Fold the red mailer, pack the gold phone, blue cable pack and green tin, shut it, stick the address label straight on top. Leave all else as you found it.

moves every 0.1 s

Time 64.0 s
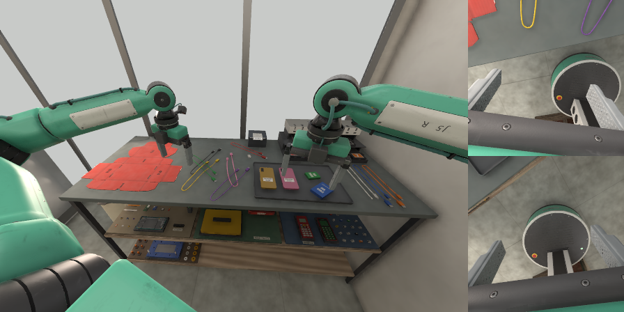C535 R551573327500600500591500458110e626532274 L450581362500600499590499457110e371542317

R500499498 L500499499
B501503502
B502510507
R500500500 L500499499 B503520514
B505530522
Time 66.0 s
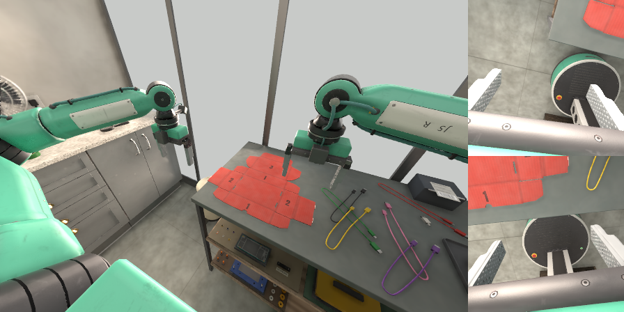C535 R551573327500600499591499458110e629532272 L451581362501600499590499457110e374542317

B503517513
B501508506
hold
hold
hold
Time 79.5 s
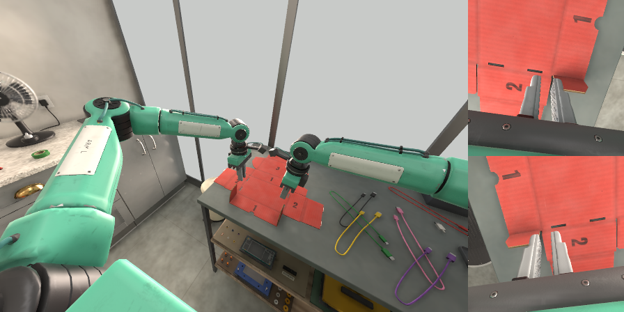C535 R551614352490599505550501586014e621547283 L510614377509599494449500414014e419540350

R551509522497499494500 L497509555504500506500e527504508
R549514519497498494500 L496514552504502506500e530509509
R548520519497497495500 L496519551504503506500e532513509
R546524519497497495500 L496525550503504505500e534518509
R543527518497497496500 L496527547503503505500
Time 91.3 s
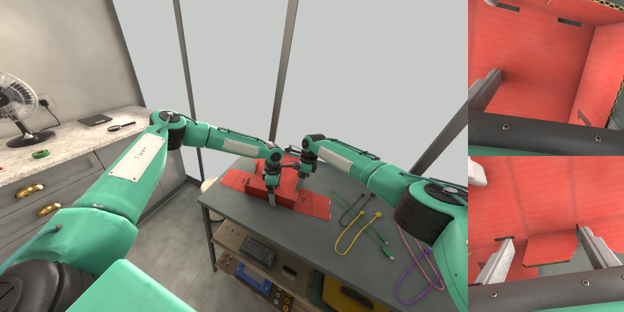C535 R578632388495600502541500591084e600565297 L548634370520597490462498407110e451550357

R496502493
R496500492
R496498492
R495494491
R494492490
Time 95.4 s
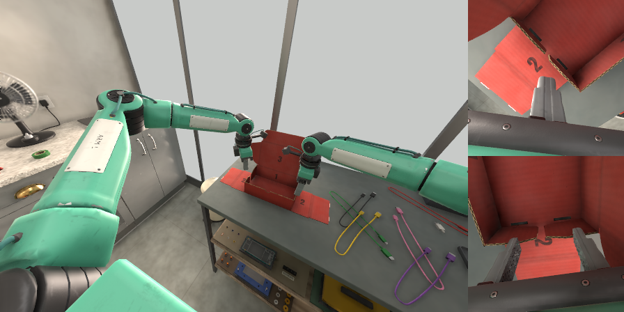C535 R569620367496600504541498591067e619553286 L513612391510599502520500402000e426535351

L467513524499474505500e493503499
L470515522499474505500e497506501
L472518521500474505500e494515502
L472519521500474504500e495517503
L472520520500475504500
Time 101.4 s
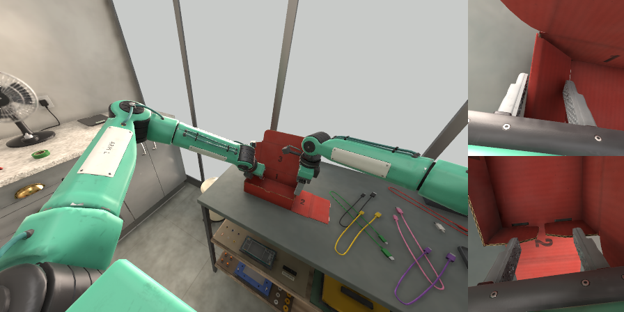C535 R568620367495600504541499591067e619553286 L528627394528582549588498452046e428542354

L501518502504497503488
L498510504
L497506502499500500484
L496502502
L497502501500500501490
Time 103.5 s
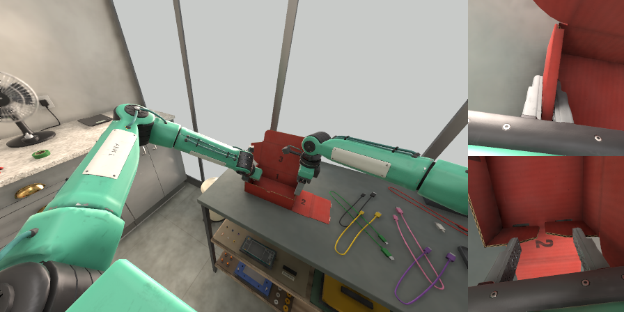C534 R569620367495600503541499591067e619553287 L525632396527582550588500453010e429545355

L499514501
L499515501
hold
hold
hold
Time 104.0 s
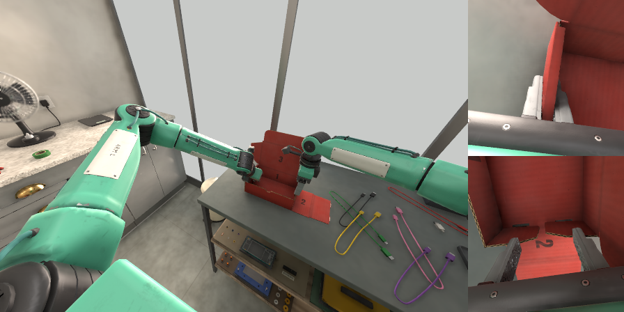C534 R569620368495600503541499591067e619553287 L525633397526583550588500453010e430546355

hold
R502494497499502500500e500494500 L499513501501499499490
R505480495498506500460e503487496
R508479493499514499460e505486495
R510489491499520499460e507489493 L500512501
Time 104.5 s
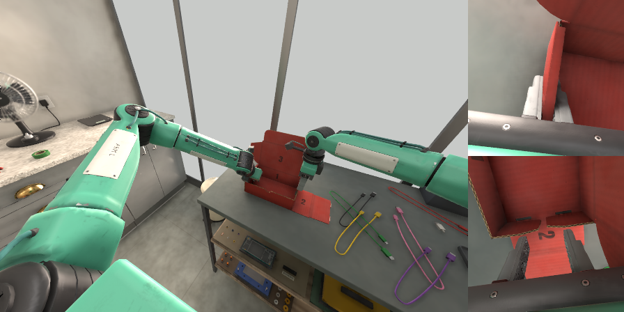C534 R570614365496600502550500587034e620549285 L525633396526583549588500453009e429546355

R513498490499524499466 L500511501
R514501490499525499500 L500511501502500499500
R513502489498524499500
R513501489498524499500 L500510501
R513502489499524499500e508497493
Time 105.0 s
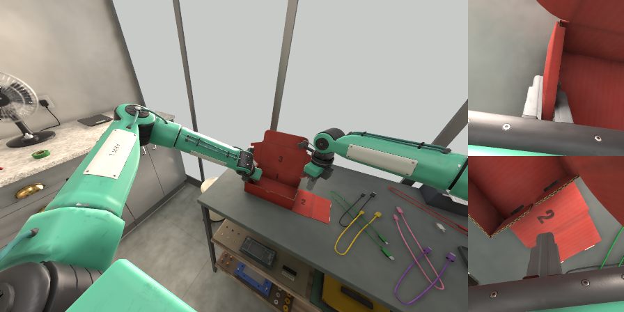C535 R577614360498600501582501557000e625547280 L525633396526583549588500453009e429545355

R515503489499524499500e509495491 L500509501
R517505489499524499500e509497491
R519507489499525499500e509500492 L500508501
R522511489499524498500e510503491
R524513489499524498500e511502489 L500507502
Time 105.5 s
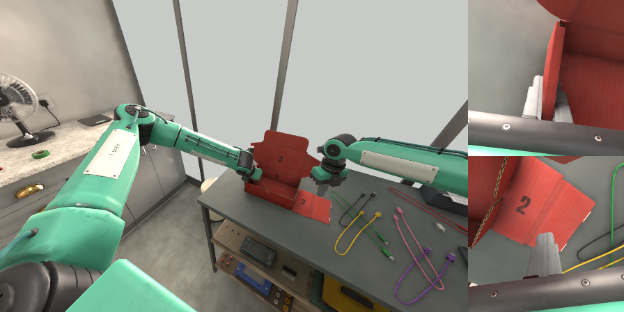C535 R586618354501600500599499516000e630545275 L525633396526583549588500453009e429545354

R525516488499524498500
R526517489499524498500 L500506502
R526517490499524498500
R525517490499523498500 L500505501
R517519492500517499500
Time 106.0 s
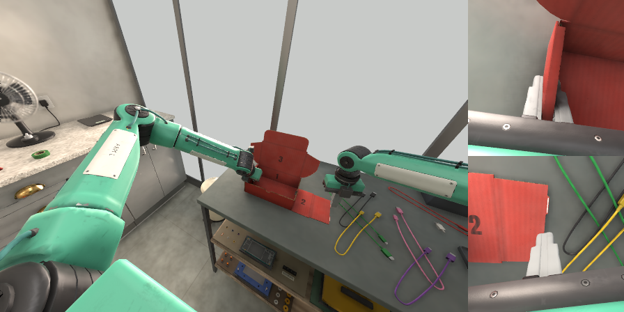C535 R599627349504600497596496473000e636548269 L525633396526583549588500453009e429545354

R509521495500510499500e501509501 L500504501
R503523498500504499500e497508505
R499521500
R498514500500500500500
L500503501
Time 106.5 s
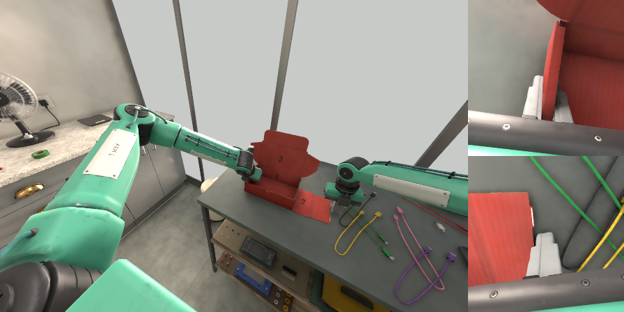C535 R602636348504600497593495463000e636551270 L525633396526583549588500453009e429545354

hold
L500504501
hold
R496503502
R493502504
R492502504500500501500
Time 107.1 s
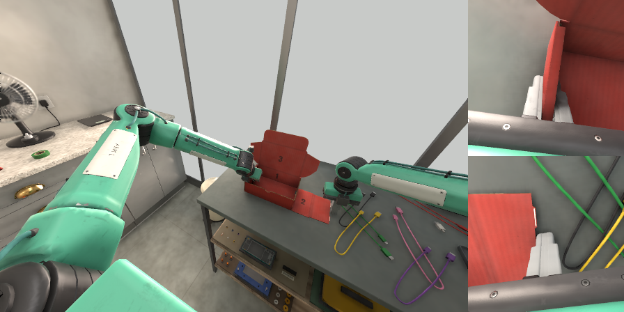C535 R601636349505600496593494463000e635551271 L524633396526583549588500453009e429545354

R495502502501500500500
R497501501507500498500
R497499501512500496500
R497497501515499495500
R496496502515500495500
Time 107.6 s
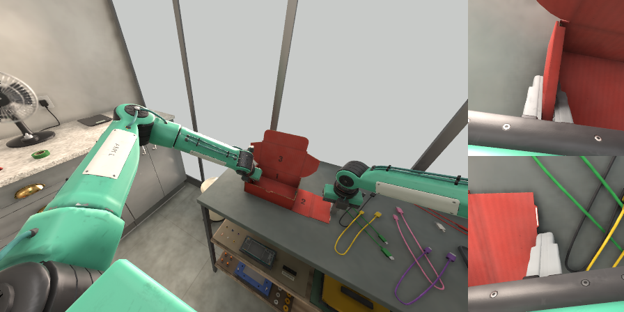C535 R601635349511599513592494462000e638549267 L524633396526583549588500453009e429545354

R495496501512506498500
R495496500508511502500e502497497
R495493500506510507500
R495489500506507512500
R494484501507501514500
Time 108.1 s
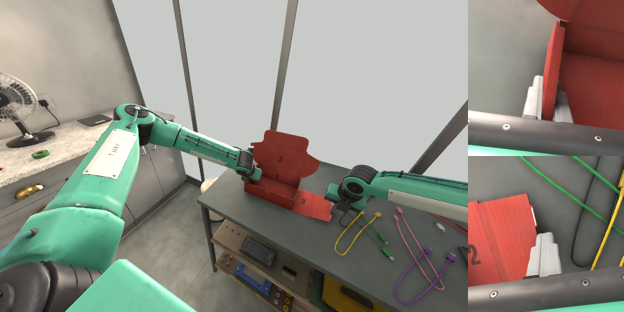C535 R600632349505597524585509448000e642548261 L524633396526583549588500453009e429545354

R493479503508496514500
R490474505509493515500
R487471507509492515500
R482470510508491514500
R478470512507491512500e501504499
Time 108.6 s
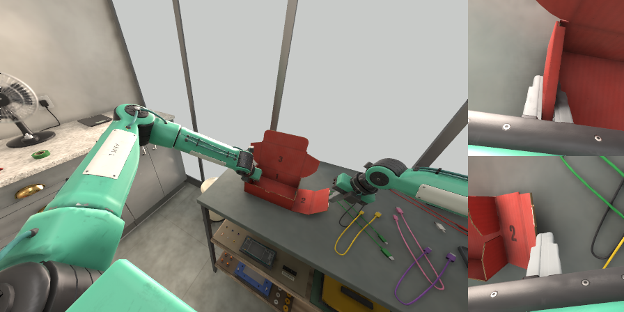C535 R594619352477590536585537462000e649552252 L524633396526583549588500453009e429545354

R474474514505494508500e495499509
R471478515503498504500e490495517
R471485515500500502500e487494521
R473491514498500500500
R474496514496500498500
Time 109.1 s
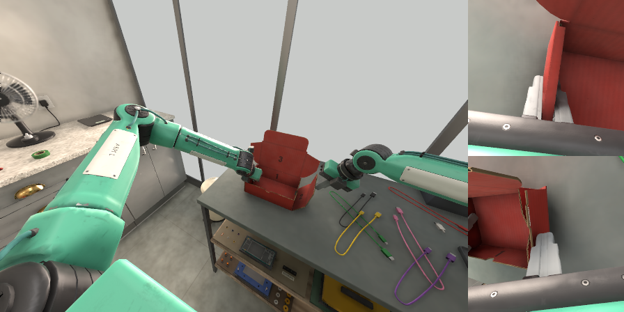C535 R580610359471589536584541465000e644549259 L524633396526583549588500453009e429545354

R473498514496501497500
R474500513497501498500
R478501511497500499500
R488501506e488499514
R496500502
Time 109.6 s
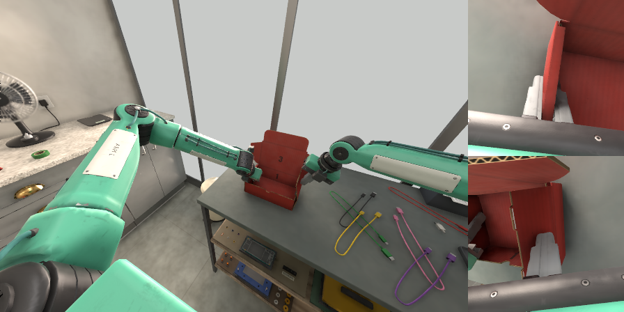C535 R570610365474591531585537463000e635547270 L525633396526583549588500453009e429545354

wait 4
R499499499
hold
hold
hold
R497498507502501498514
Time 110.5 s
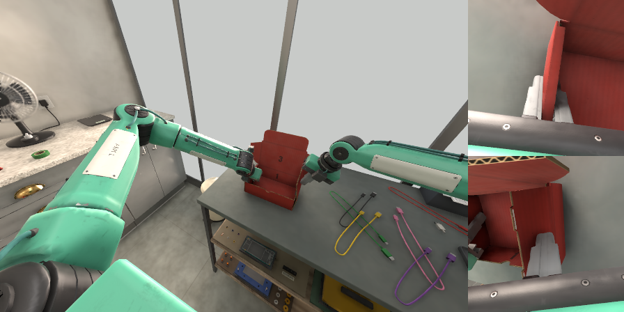C535 R570610365474591532585537463000e635546270 L524633396526583549588500453009e429545354

R495497513504501496530
R494502512507500495500
R495509506508500495518
R497515503509500495500
R496515503509500496504
